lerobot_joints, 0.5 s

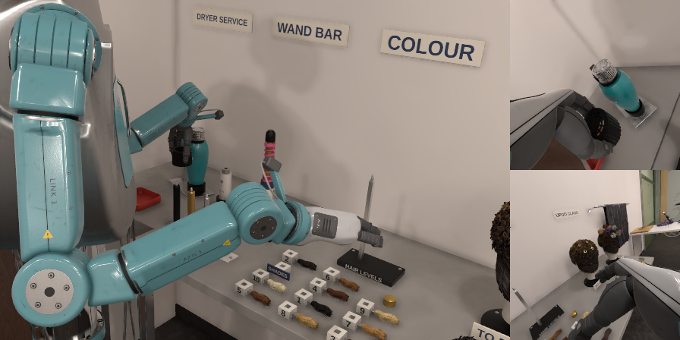R joints -5 21 9 119 36 -48 54, 478 -265 1037, 48 69 -55, 83 -55 4, 96, tips 15 -12 123, 21 106 124, 4 106 125. L joints 6 -1 23 113 -40 -104 66, 309 458 925, -1 0 -100, 23 -97 0, 51, tips 15 -13 124, 21 -80 125, 4 -77 125. Torso joints 429. Base. Camera 98 -969 1447, 28 89 -36, 96 -28 5
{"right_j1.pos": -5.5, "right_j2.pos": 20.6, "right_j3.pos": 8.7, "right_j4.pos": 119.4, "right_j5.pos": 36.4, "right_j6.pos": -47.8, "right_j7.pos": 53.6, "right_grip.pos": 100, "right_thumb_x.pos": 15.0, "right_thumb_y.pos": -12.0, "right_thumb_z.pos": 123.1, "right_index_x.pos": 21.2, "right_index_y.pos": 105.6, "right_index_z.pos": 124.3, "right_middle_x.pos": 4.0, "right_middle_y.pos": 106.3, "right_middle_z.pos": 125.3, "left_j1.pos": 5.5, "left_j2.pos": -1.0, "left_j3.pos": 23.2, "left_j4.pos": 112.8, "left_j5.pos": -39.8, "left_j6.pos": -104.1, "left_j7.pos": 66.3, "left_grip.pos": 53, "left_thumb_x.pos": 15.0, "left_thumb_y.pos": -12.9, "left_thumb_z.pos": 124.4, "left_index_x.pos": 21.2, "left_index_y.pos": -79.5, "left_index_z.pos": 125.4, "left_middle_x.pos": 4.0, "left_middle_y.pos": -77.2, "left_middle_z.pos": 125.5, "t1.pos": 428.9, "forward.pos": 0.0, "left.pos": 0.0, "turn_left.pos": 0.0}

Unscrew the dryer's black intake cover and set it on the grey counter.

{"right_j1.pos": -5.5, "right_j2.pos": 20.6, "right_j3.pos": 8.7, "right_j4.pos": 119.2, "right_j5.pos": 36.4, "right_j6.pos": -47.6, "right_j7.pos": 53.5, "right_grip.pos": 100, "right_thumb_x.pos": 15.0, "right_thumb_y.pos": -12.0, "right_thumb_z.pos": 123.1, "right_index_x.pos": 21.2, "right_index_y.pos": 105.6, "right_index_z.pos": 124.3, "right_middle_x.pos": 4.0, "right_middle_y.pos": 106.3, "right_middle_z.pos": 125.3, "left_j1.pos": -8.3, "left_j2.pos": 9.1, "left_j3.pos": 11.1, "left_j4.pos": 102.3, "left_j5.pos": -25.3, "left_j6.pos": -86.3, "left_j7.pos": 79.4, "left_grip.pos": 37, "left_thumb_x.pos": 16.9, "left_thumb_y.pos": -45.0, "left_thumb_z.pos": 117.4, "left_index_x.pos": 20.3, "left_index_y.pos": -58.6, "left_index_z.pos": 121.4, "left_middle_x.pos": 4.3, "left_middle_y.pos": -64.8, "left_middle_z.pos": 122.3, "t1.pos": 429.1, "forward.pos": -0.1, "left.pos": -0.1, "turn_left.pos": 0.0}
